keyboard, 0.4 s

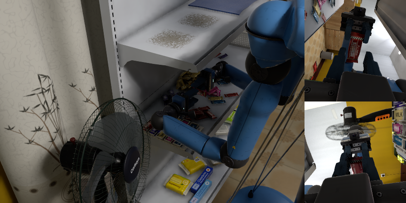R 150 794 1221, -67 0 -74, 0 100 0, 27. L 142 793 1164, 68 0 74, 0 -100 0, 36. Base. Camera 1669, -3 57 82, 100 5 0

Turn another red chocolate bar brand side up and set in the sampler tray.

R> x10 L> d14 f2 w15 q1 l1
